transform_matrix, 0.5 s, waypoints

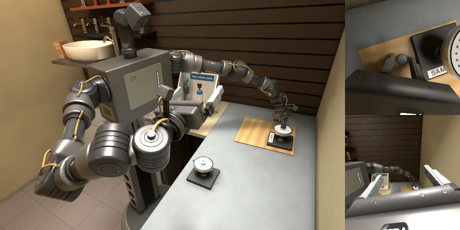R 554 -147 586, -20 97 17, 97 16 19, 110. L 594 656 33, 39 -12 -91, -27 -96 1, 39. Base. Camera 853 -527 803, -63 59 -50, 72 69 -9
right matrix: -0.154 0.968 -0.197 0.554 -0.203 0.164 0.965 -0.147 0.967 0.189 0.171 0.586; gripper: 0.110
left matrix: 0.879 -0.274 0.390 0.594 -0.247 -0.962 -0.118 0.656 0.408 0.007 -0.913 0.033; gripper: 0.039
base: 0.000 0.000 0.000

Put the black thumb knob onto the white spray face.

right matrix: -0.154 0.968 -0.197 0.553 -0.203 0.164 0.965 -0.147 0.967 0.189 0.172 0.586
left matrix: 0.879 -0.274 0.390 0.595 -0.248 -0.962 -0.117 0.656 0.407 0.006 -0.913 0.028; gripper: 0.032
